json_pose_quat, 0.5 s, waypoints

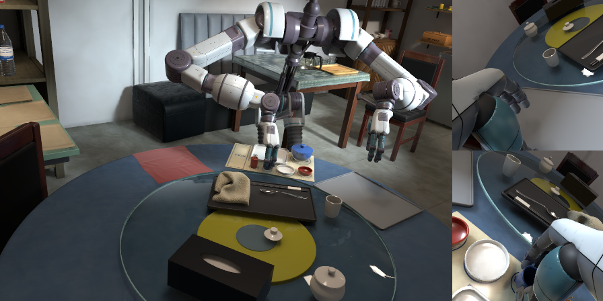R 542 -239 40, -1 0 -100, 98 -20 -1, 30, tips 21 30 153, 31 80 155, 6 81 154. L 703 118 175, 1 0 -100, -94 35 -1, 80, tips 22 -8 153, 30 -108 155, 6 -109 155. Base. Camera 1977 -734 794, -88 19 -43, 16 98 9
{"right": {"position": [0.542, -0.239, 0.040], "rotation": [0.002, -0.775, -0.632, 0.002], "gripper": 0.030, "thumb": [0.021, 0.030, 0.153], "index": [0.031, 0.080, 0.155], "middle": [0.006, 0.081, 0.154]}, "left": {"position": [0.703, 0.118, 0.175], "rotation": [0.004, -0.571, 0.821, -0.005], "gripper": 0.080, "thumb": [0.022, -0.008, 0.153], "index": [0.030, -0.108, 0.155], "middle": [0.006, -0.109, 0.155]}, "base": [0.000, 0.000, 0.000]}

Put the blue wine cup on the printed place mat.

{"right": {"position": [0.542, -0.239, 0.038], "gripper": 0.016, "thumb": [0.022, 0.033, 0.153], "index": [0.030, 0.077, 0.154], "middle": [0.006, 0.079, 0.154]}, "left": {"thumb": [0.021, -0.008, 0.153], "index": [0.030, -0.109, 0.155], "middle": [0.006, -0.108, 0.155]}}
